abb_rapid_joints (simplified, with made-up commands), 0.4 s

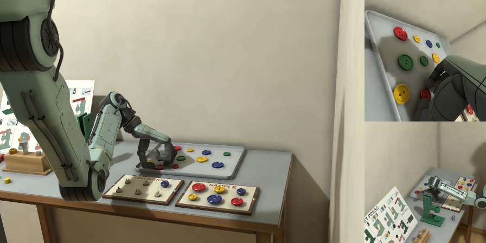R joints -34 19 94 -42 -107 51, 571 174 4, -14 -20 -97, 80 -60 1, 14, tips 22 33 129, 23 79 130, 8 53 87, -13 48 78. Torso joints 586. Base. Camera -280 -696 568, 71 63 -32, 64 -76 -7
MoveAbsJ [-33.9,19.3,94.2,-41.8,-107.0,51.1], v10, fine, tool0;
g_MoveTo 14.1;
Set_thumb [22.3,32.6,128.5];
Set_index [23.1,79.0,130.4];
Set_middle [8.1,52.6,87.1];
Set_ring [-13.3,48.4,77.8];
Set_torso [585.9];
Set_base [0.0,0.0,0.0];

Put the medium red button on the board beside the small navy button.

MoveAbsJ [-33.9,19.2,97.0,-42.3,-108.9,49.0], v40, fine, tool0;
g_MoveTo 0.0;
Set_thumb [22.4,38.2,127.2];
Set_index [24.2,72.4,128.6];
Set_middle [8.1,52.6,80.8];
Set_ring [-13.3,48.4,73.6];
Set_base [0.1,0.0,0.0];
